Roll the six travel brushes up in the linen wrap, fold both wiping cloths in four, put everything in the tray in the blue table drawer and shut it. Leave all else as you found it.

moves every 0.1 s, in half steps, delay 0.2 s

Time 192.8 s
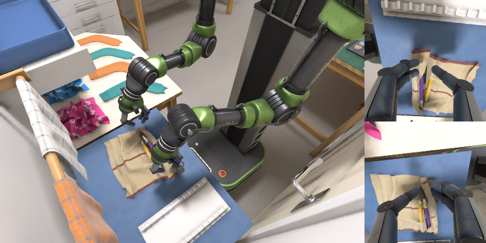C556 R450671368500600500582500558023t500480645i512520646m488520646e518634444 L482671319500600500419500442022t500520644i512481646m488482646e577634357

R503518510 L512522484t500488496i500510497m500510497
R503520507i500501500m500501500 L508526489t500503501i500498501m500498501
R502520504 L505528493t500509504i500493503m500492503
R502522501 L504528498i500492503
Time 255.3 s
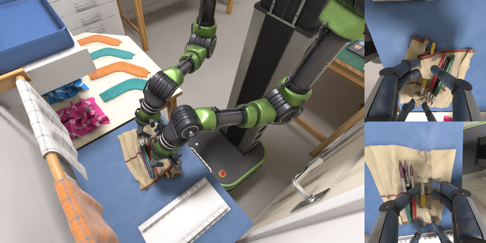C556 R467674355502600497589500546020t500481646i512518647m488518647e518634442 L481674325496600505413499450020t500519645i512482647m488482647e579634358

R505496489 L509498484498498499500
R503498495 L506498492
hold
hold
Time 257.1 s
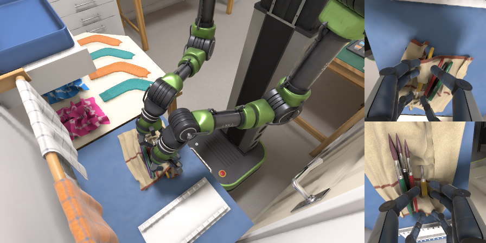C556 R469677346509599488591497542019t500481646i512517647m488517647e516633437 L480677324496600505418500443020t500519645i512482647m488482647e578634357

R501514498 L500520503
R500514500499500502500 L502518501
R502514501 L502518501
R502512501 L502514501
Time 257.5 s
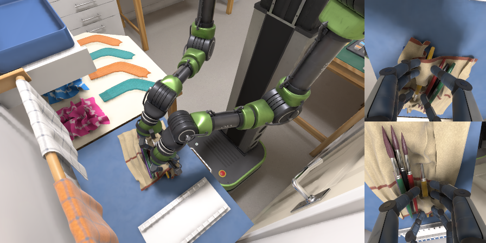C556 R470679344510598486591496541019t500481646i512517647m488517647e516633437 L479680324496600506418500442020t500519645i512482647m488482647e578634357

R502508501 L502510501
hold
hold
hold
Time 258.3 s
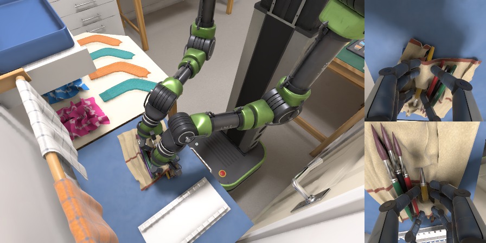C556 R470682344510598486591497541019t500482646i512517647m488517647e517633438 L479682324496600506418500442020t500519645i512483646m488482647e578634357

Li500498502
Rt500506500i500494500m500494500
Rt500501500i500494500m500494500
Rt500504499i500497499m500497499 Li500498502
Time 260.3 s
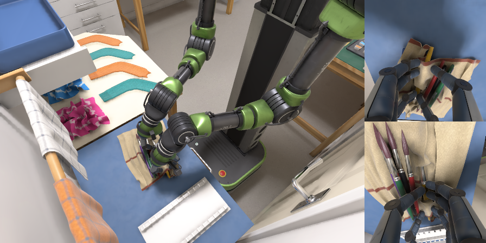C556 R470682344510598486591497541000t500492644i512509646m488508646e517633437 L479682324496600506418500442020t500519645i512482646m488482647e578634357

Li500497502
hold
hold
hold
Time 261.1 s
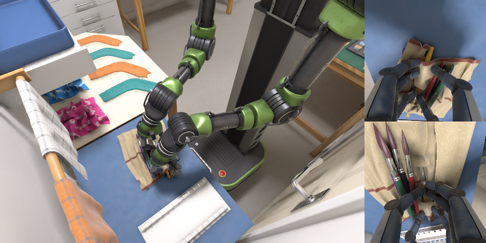C556 R470682344510598486591497541000t500492644i512509646m488508646e517633437 L479682324496600506418500442020t500519645i512482646m488482647e578634357

hold
hold
hold
hold
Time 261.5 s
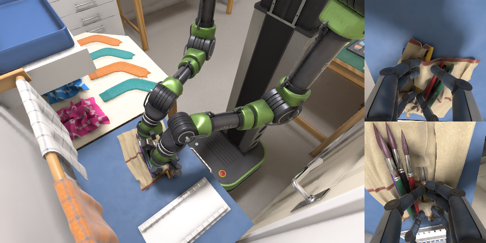C556 R470682344510598486591497541000t500492644i512509646m488508646e517633437 L479682324496600506418500442020t500519645i512482647m488482647e578634357

Li500496502
hold
hold
hold
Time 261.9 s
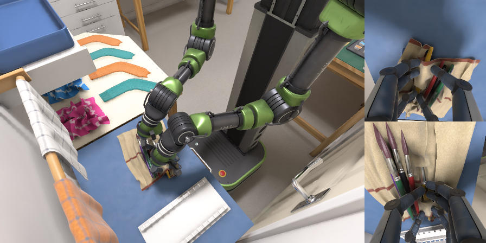C556 R470682344510598486591497541000t500492644i512509646m488508646e517633437 L479682324496600506418500442020t500519645i512482647m488482647e578634357

hold
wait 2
Rt500500499i500499499m500499500
Rt500495501i500504500m500505501
Rt500491501i500507500m500508501
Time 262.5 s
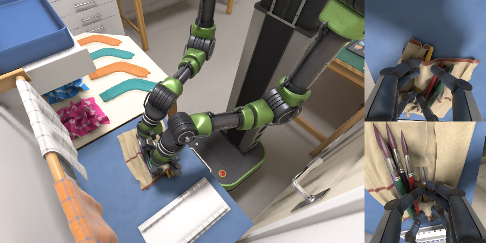C556 R470682344510598486591497541000t500492644i512509646m488508646e517633437 L479682324496600506418500442020t500519645i512482647m488482647e578634357

Rt500491502i500507501m500509501
Rt500493501i500506501m500505500
Ri500502500 Li500496501
Ri500501500
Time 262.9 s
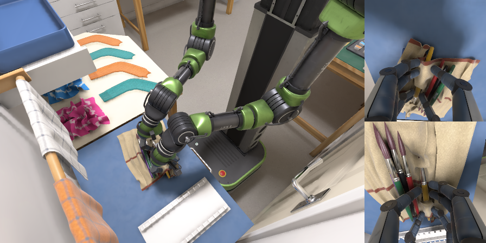C556 R470682344510598486591497541015t500484645i512515646m488516647e517633437 L479682324496600506418500442021t500519645i512482647m488482647e578634357

hold
Li500496502
hold
hold
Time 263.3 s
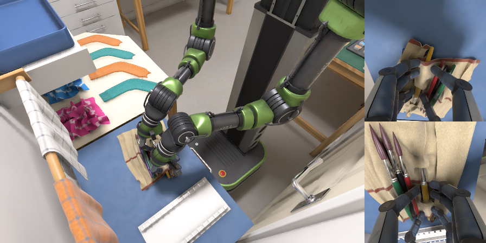C556 R470682344510598486591497541019t500481646i512517646m488517646e517633438 L479682324496600506418500442021t500519645i512482646m488482647e578634357

R500500500502500501500
Rt500501500
R500502503503500502500
R500502503505500503500
R499502504507500505500 Li500496503
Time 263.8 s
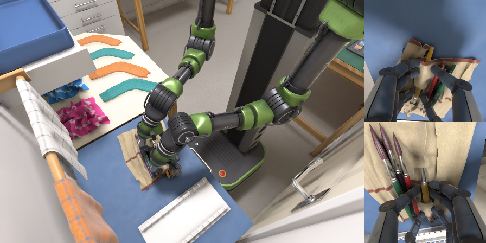C556 R470682344509599487591497541018t500482645i512517646m488517646e517633437 L479682324496600506418500442021t500519645i512482646m488482647e578634357

R499502502507500505500
R500502503505500503500
R500502503503500502500
hold
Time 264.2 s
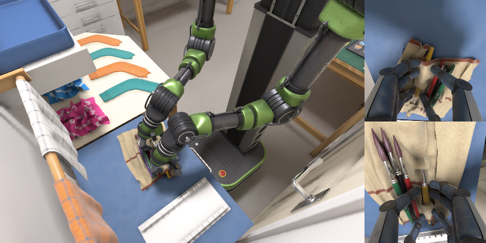C556 R469683345507599490591498541018t500482645i512517646m488517646e516633437 L479682324496600506418500442020t500519645i512482647m488482647e578634357

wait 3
Rt500501500i500499500m500499500
Rt500505500i500495500m500496500
hold
Rt500505500i500495500m500496500
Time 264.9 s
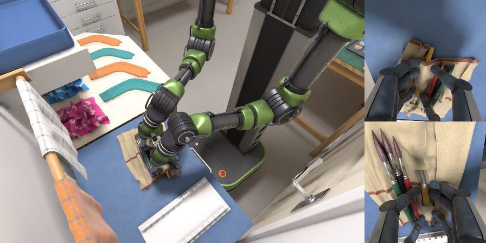C556 R469683345506599491591498541017t500482645i512517646m488517646e516633436 L479682324496600506418500442020t500519645i512482647m488482647e578634357

Rt500501500i500495500m500496500
Ri500495500m500500501
Ri500494500
Ri500493499m500501499
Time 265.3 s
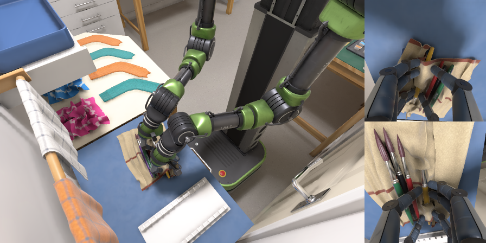C556 R469683345506599491591498541010t500486646i512513647m488513647e516633436 L479682324496600505418500442020t500519645i512482647m488482647e578634357

R500502500t500503499i500497499m500497499
Rt500509497i500494497m500493498
Rt500513494i500490495m500490496
Rt500515494i500488495m500489496 Li500496502
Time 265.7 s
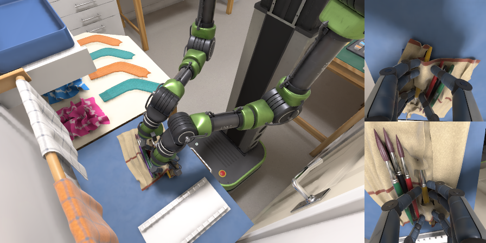C556 R469683345506599491591498541010t500485646i512510648m488513646e516633436 L479682324496600505418500442020t500519645i512482647m488482647e578634357

Rm500490496
hold
hold
hold
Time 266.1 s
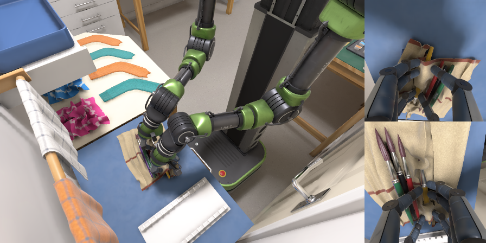C556 R469683345506599491591498541007t500487645i512511647m488511646e516633436 L479682324496600506418500442020t500519645i512482647m488482647e578634357

hold
hold
R500502503
R499502504
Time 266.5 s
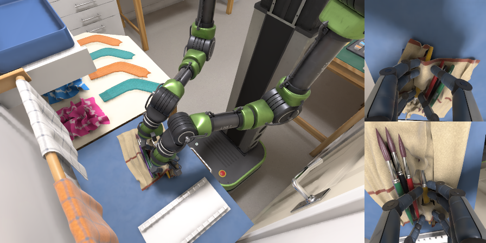C556 R469683345506599491591498541006t500487645i512511647m488511646e516633436 L479682324496600505418500442020t500519645i512482647m488482647e578634357

R499502509
R497502510
R496502512
R495500511
R495500511
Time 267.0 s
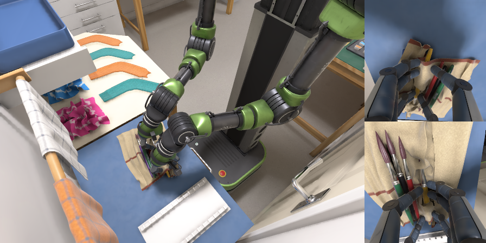C556 R469683346506599491591498541006t500488645i512511647m488511646e517633437 L479682324496600506418500442020t500519645i512482647m488482647e578634357

R496500512
R495500514
R495500514
R495500514
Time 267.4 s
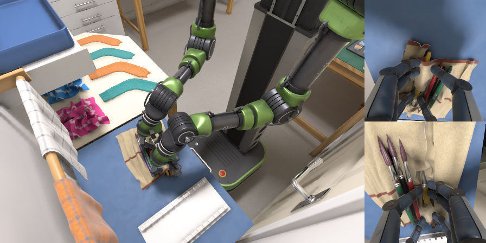C556 R468683348506599491591498541006t500488645i512511647m488511646e517633438 L479682324496600506418500442020t500519645i512482647m488482647e578634357

R496502512t500508496i500491496m500493497
R496500512t500504499i500494498m500496499
R495500511
R495500511
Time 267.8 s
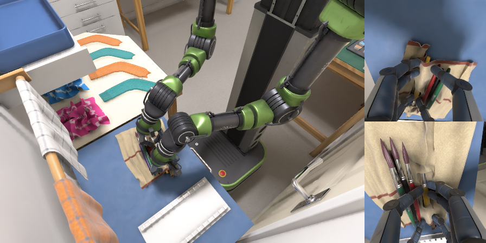C556 R467682350506599491591498541005t500489645i512511647m488511646e517633440 L479682324496600506418500442020t500519645i512482647m488482647e578634357

R496502512t500505498
R495502514 Li500495501
R495502514
R494500513
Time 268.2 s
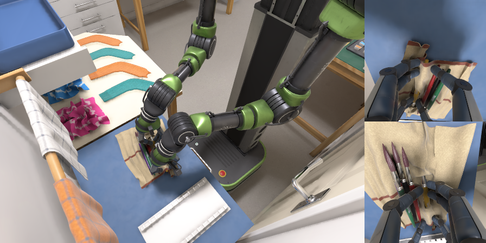C556 R466682351506599491591498541006t500488645i512510647m488511646e518634441 L479682324496600506418500442020t500519645i512482647m488482647e578634357

R495500514
R495500514 Li500496502
R496500512
R496500509 Li500496503
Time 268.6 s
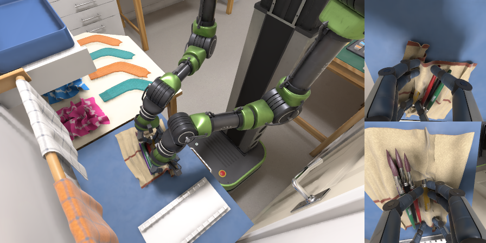C556 R465682353506599491591498541005t500488645i512510647m488511646e518634442 L479682324496600506418500442021t500519645i512482646m488482647e578634357

R497500508
hold
hold
hold
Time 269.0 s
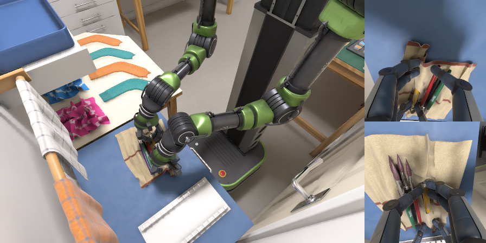C556 R465682355506599491591498541005t500488645i512510647m488511646e519634443 L479682324496600506418500442020t500519645i512482646m488482647e578634357

Ri500495498
Rt500502499i500498498m500498499
Rt500497500i500503499m500503500
Rt500494500i500506499m500506500
Ri500507500m500506500
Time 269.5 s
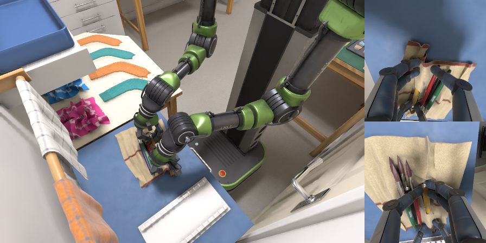C556 R464682356506599491591498541006t500488645i512510647m488511646e519634443 L479682324496600506418500442020t500519645i512482646m488482647e578634357

Rt500496500
hold
Ri500501500
hold
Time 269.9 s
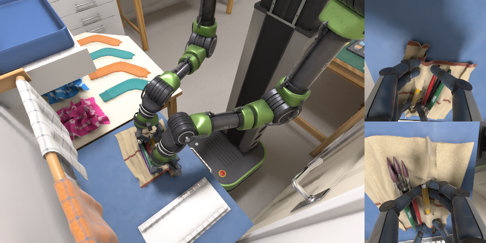C556 R464682356506599491591498541017t500483645i512516646m488516646e519634443 L479682324496600506418500442020t500519645i512482646m488482647e578634357

hold
R501496498t500503499i500498499m500497499
R502492497t500506498i500495499m500495499
R506492487t500507498
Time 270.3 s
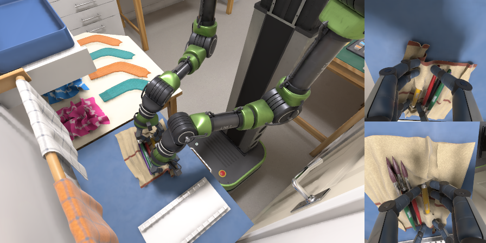C556 R464682356506599491591498541018t500482645i512517646m488517646e519634443 L479682324496600506418500442020t500519645i512482646m488482647e578634357

R511494481t500498501i500502501m500502501
R512498476
R515500476t500495502
R513500475
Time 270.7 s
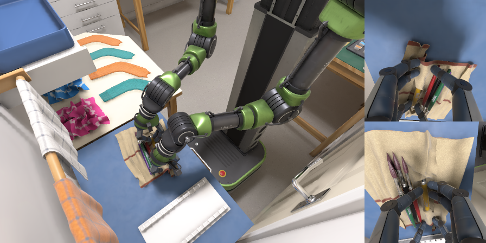C556 R466681353506599491591498541012t500486644i512514646m488514646e518634441 L479682324496600505418500442020t500519645i512482646m488482647e578634357

R513500475
R513500475
R513502478
R510504483
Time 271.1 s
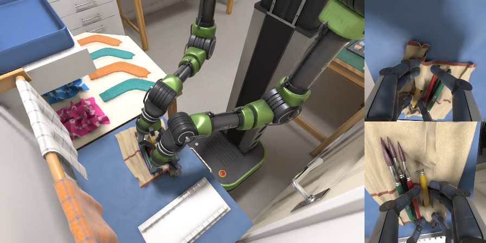C556 R468681348506599491591498541018t500482645i512517647m488517647e517633438 L479682324496600506418500442020t500519645i512482646m488482647e578634357

R505508489
hold
hold
hold
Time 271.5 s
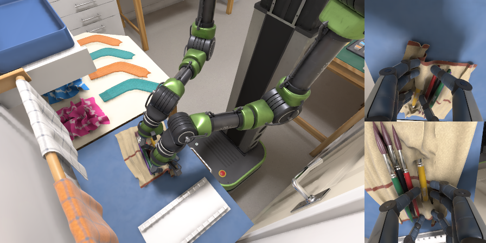C556 R469682346506599491591498541018t500482645i512517647m488517647e517633437 L479682324496600506418500442020t500519645i512482646m488482647e578634357

Rt500502500i500498500m500497500
Rt500505500i500495500m500495500 Li500495503
Rm500495500
Rt500505500i500495500m500495500
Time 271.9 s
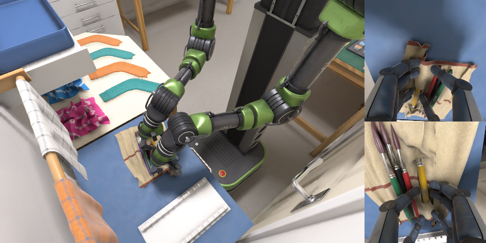C556 R469683345506599491591498541016t500483645i512516647m488516647e516633437 L479682324496600506418500442020t500519645i512482646m488482647e578634357

Rt500501500i500499500m500498500
Rt500507497i500495498m500494498
Rt500512495i500491497m500490496
Rt500515494i500489496m500488495
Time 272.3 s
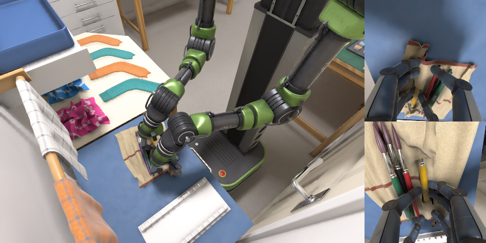C556 R469683345506599491591498541011t500485646i512513647m488513647e516633437 L479682324496600505418500442020t500519645i512482647m488482647e578634357

hold
hold
R500500503
R500502507t500509496i500492497m500492497
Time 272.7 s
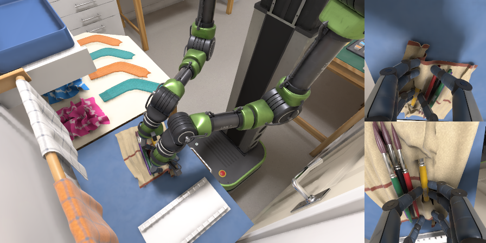C556 R469683345506599491591498541008t500487645i512513647m488512647e516633437 L479682324496600505418500442020t500519645i512482647m488482647e578634357

R497502510t500504498i500495498m500495498 Li500495502
R495502514
R494502515
R493502517
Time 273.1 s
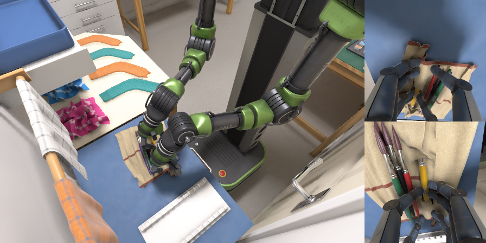C556 R469682346506599491591498541006t500489645i512512647m488512647e517633437 L479682324496600506418500442020t500519645i512482647m488482647e578634357

R493502517
R493502517
R493502520i500496499
R493502520t500505499
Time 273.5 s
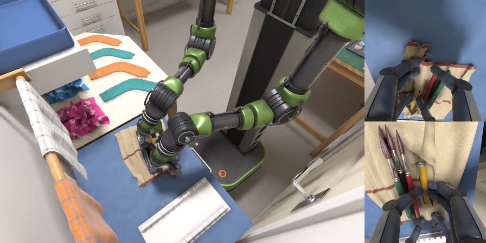C556 R468682348506599491591499541007t500488645i512512646m488511647e517633439 L479682324496600506418500442020t500519645i512482647m488482647e578634357

R494502518
R493502517 Li500495501
R493502517
R493504517
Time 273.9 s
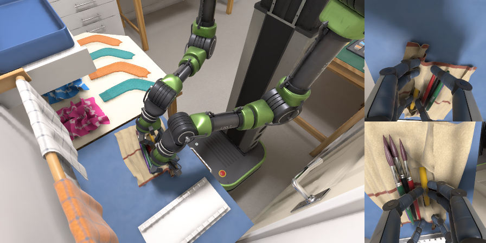C556 R467682351506599491591499541006t500489645i512512647m488511646e518634441 L479682324496600506418500442020t500519645i512482647m488482647e578634357

R494504518
R494504518
R493504520 Li500496503
R493504520
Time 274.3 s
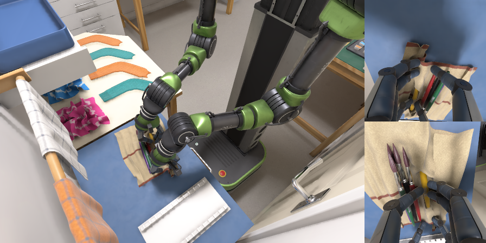C556 R466682353506599491591499541006t500489645i512512647m488511646e518634442 L479682324496600506418500442021t500519645i512482646m488482647e578634357

R493502520
R493502517
R495504514
R496504512
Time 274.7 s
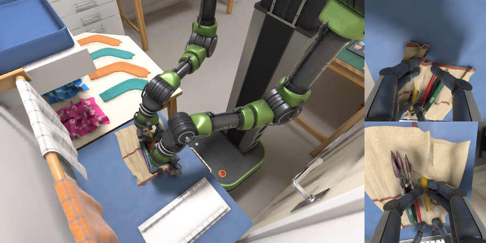C556 R464682357506599491591499541005t500489645i512512647m488510646e519634444 L479682324496600506418500442020t500519645i512482646m488482647e578634357

hold
hold
hold
hold
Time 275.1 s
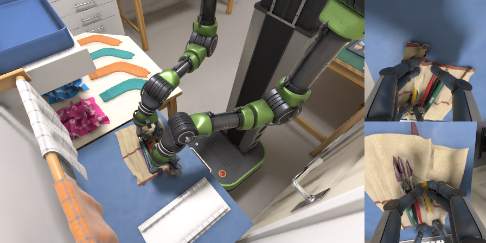C556 R464682358506599491591498541005t500489645i512512647m488510646e519634445 L479682324496600506418500442020t500519645i512482647m488482647e578634357

hold
hold
Rt500500499i500499499m500499500
Rt500495500i500503499m500504500
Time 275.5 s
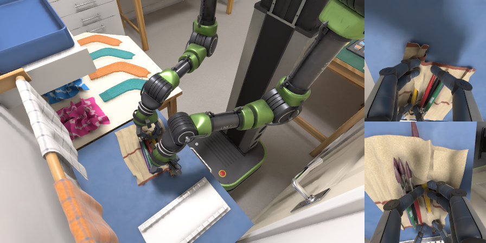C556 R464682358506599491591499541005t500489645i512512647m488510646e519634445 L479682324496600506418500442020t500519645i512482647m488482647e578634357

Rt500493501i500505500m500507501
Rt500493501i500505500m500507501
Rt500495501m500506501
Rt500496500m500502500
